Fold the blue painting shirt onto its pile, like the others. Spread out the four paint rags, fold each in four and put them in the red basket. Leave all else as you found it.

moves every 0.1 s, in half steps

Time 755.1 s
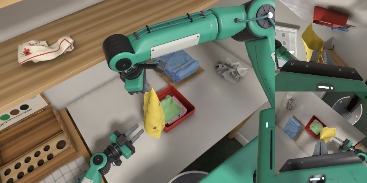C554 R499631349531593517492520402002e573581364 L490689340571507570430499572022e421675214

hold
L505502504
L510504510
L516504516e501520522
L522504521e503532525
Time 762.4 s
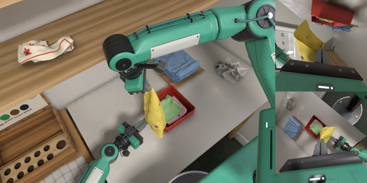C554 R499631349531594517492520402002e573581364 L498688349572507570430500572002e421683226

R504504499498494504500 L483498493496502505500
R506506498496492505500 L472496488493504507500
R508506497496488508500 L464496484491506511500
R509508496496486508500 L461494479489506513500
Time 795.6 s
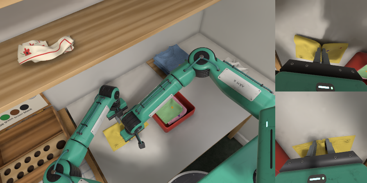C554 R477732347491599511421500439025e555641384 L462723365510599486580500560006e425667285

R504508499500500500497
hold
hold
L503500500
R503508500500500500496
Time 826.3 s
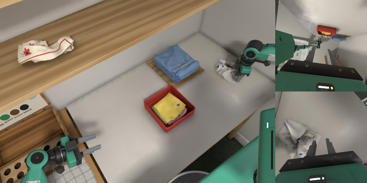C554 R629720426500600500482500402034e700649368 L447681323582535546451500587041e421657206

R500504500501494502500
R501506502501488502500
R503510505500482500500
R503514505502476499500
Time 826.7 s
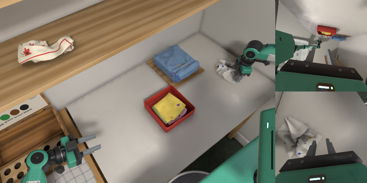C554 R629721427500600500492500400034e700649368 L447680323582535546451500587041e421657206

R503520505502472499500
R502524503500472500500
R501528502500476500500
R500530500500484500500
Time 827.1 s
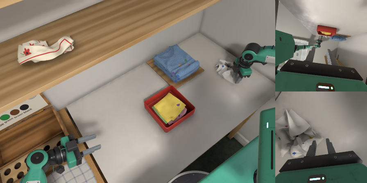C554 R629726428500600500511500401034e699649369 L447681323582535546451500587041e421657206

R502532499500492500500
R502534499
R502530499
R500522500
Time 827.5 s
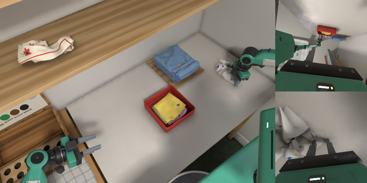C554 R629732428500600500513500401034e698649371 L447680323582535546451500587041e421657206

R500512500
R502512499500500500493
R502510499
R502510499498500501489
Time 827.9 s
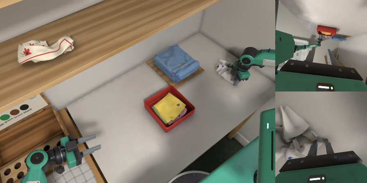C554 R629732428501600501513501401027e698649371 L447681323582535546451500587041e421657206

R502510499
R502510499498500501493
R501510502
R503508500497500500493
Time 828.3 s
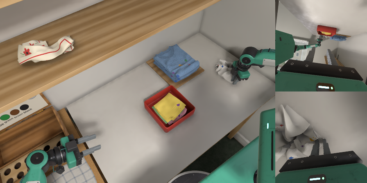C554 R629732428500600501513501401014e697649371 L447681322582535546451500587041e421657206

R501508502497500500493
R503508500
R503506500500500500495
hold
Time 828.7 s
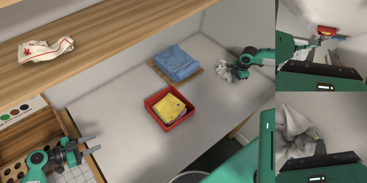C554 R629732429500600500514500401000e697649372 L447681323582535546451500587041e421657206

R502504499
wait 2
R502498499 L502502499
R502488499
R502478499
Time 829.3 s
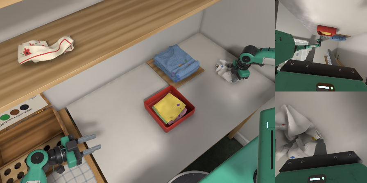C554 R629730429500600500513500401000e697649371 L447681323582535546451500587041e421657206

R500470497
R500472497
R500478497
R502488499
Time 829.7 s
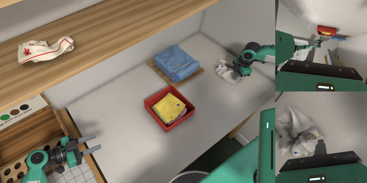C554 R629725429500600500513500401000e698649370 L447681323582535546451500587041e421657206

hold
hold
hold
R499502498500498500510
R499502498500494500524
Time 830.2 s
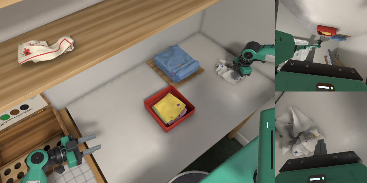C554 R629725429500600500514500401009e698649370 L447681323582535546451500587041e421657206

R498504501500490500500
R498508501500486500519
R498512501501484502500
R500514500501484502503
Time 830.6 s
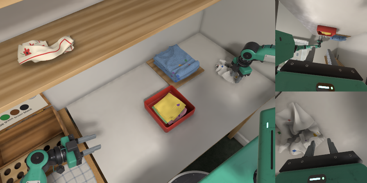C554 R628726429500600500523500403043e698649371 L447681323582535546451500587041e421657206

R500516500500490500500
R500520497500494500500
R500524497
R500526497
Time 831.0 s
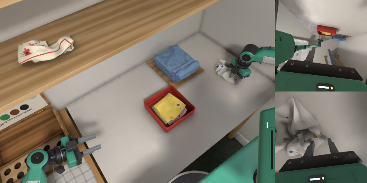C554 R628730430500600500529500404046e697649372 L447681323582535546451500587041e421657206

R502522499
R500518500
hold
R502510499499500498495
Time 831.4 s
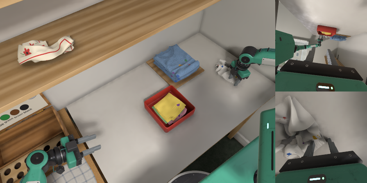C554 R628732430500600501529501404046e697649372 L447681322582535546451499587041e421657206

hold
hold
hold
R500510497498500501495
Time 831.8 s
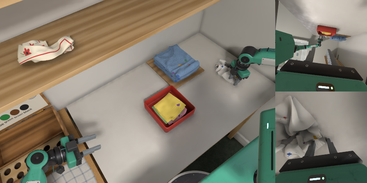C554 R628732430500600501529501404041e696649372 L447681323582535546451500587041e421657206

R502510499
hold
hold
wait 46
R500510497499500498495
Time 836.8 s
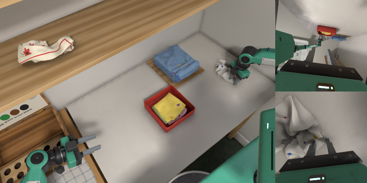C554 R628732430500600501529501404036e697649372 L447681323582535546451500587041e421657206

R502510499
hold
R503510498497502500497
hold
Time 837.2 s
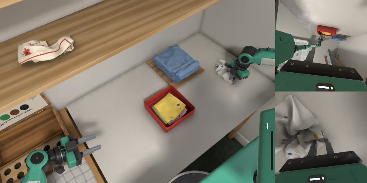C554 R628732430500600501528501404028e696649373 L447681323582535546451500587041e421657206

hold
R503510498498500501497
hold
R502510496499500498500
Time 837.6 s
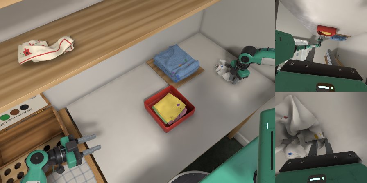C554 R628732430499600501528501404025e696649373 L447681323582535546451500587041e421657206

hold
hold
R503510498497500500497
R503510498497500500496
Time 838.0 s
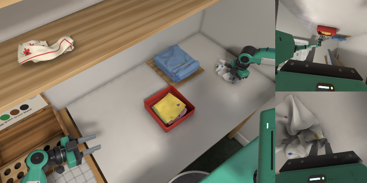C554 R628732431500600501528501404022e696649373 L447681323582535546451500587041e421657206

hold
R502510496498500501497
hold
R503510498499500498494
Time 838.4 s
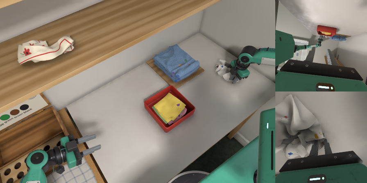C554 R628732431499600501529501404015e696649373 L447681323582535546451500587041e421657206

hold
R503510498497500500493
R502510499498500501493
R502510499500500500495
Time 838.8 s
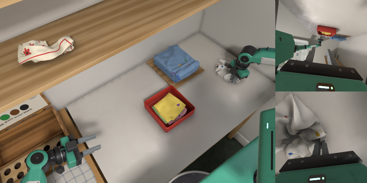C554 R628732431500600501529501404003e696649373 L447681323582535546451500587041e421657206

R503508498
hold
R503506498
R503504498
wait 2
R502492499
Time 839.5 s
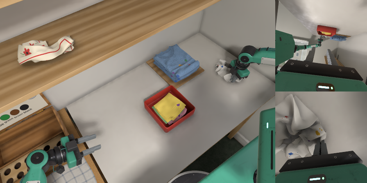C554 R628732431500600501529501404002e696649373 L447681323582535546451500587041e421657206

R503478500
R500458503
R500444503
R499436506
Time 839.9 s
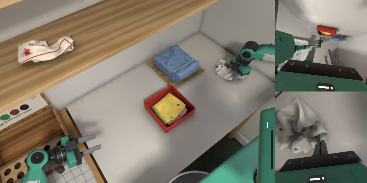C554 R628724431500600501529501404002e697649371 L447681323582535546451500587041e421657206

R499432506
R495430506497502500500
R495430506496504501500
R490428507497506502500
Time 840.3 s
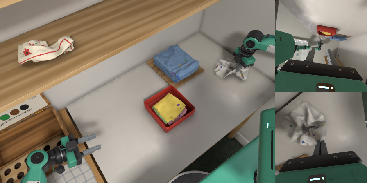C554 R627709433499600499527499404002e697647372 L447681323582535546451500587041e421657206

R489428508498506504500e491482511 Le498500501
R487430506497506502500e486476512
R486430508497506502500
R487430506497506502500
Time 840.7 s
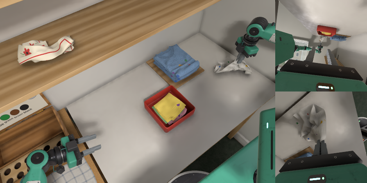C554 R624693435497600497523498403002e695644374 L447681323582535546451500587041e421658206

R488430504497506502500
R488432501497506502500
R488434496497506502500
R488434494498508501500
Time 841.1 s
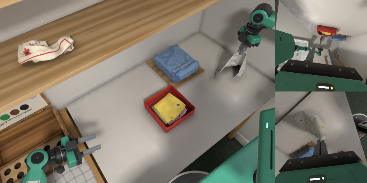C554 R621678436495600495518496402002e692640376 L447681323582535546451500587041e421658206

R486434488500510503500
R483434483498512501500
R478432479498512501500
R472432478498512501500
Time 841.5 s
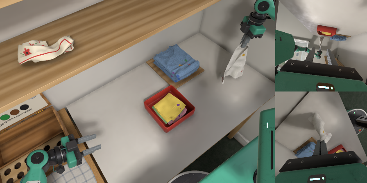C554 R617663433494600495510495401002e690636378 L447681323582535546451500587041e421658206

R469436473498512501500e481466511
R466436470498514501500
R465440468498514501500
R462446468498512501500
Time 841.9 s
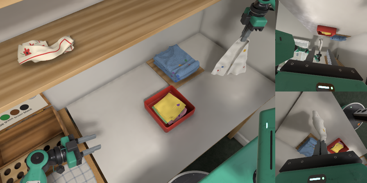C554 R610649427492600494500494400002e686630381 L447681323582535546451500587041e421658206

R462452468500512503500
R463458465500514500500
R462462463500514497500
R461464462500514497500e473462510
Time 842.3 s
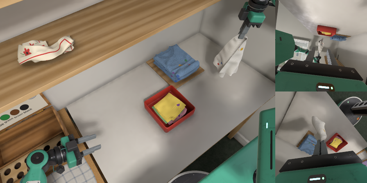C554 R601640420492600495491495401002e681624383 L447681323582535546451500587041e421658206

R458466458502516496500e471458508
R455468454502516496500e467458509
R454470452501516494500
R453474450501516494500
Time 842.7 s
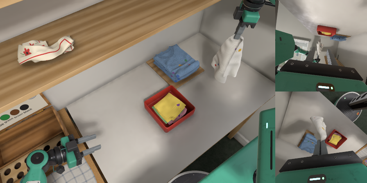C554 R592632411495600498479497402002e675616384 L447681323582535546451500587041e421658206

R450476450502514496500
R450480450502514496500
R448484451502516496500e455454505
R448490454501516494500e453454503
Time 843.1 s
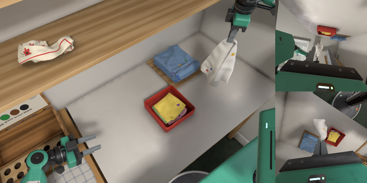C554 R580628401499600500468500405002e667608386 L447681323582535546451500587041e421658206

R448494454501514494500e451456503
R447498456499512496500
R446498458499512496500
R446498458501512494500
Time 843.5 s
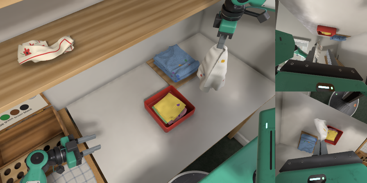C554 R568626392503600500459501409002e656600387 L447681323582535546451500587041e421658206

R446498458501512494500
R446500458501512494500e438460495
R446500458499512496500e438460492
R446500455501512494500e435462492
